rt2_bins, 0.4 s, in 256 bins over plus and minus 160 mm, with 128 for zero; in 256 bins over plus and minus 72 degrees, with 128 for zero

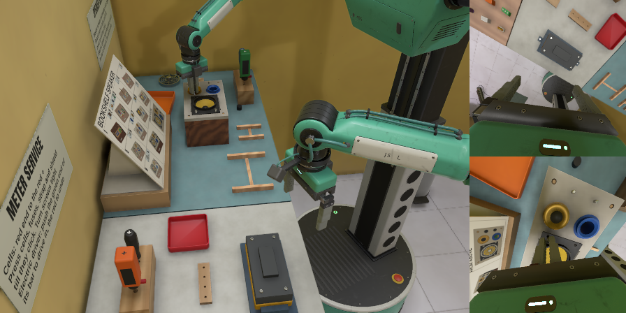R 482 -511 169, 0 0 -100, -99 -16 0, 8. L 550 290 333, 0 0 -100, 0 -100 0, 110. Base. Camera 938 737 963, -34 -68 -65, -89 46 -1

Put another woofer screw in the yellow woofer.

0 128 128 125 128 128 128 255 128 128 128 128 128 128 0 128 128 128
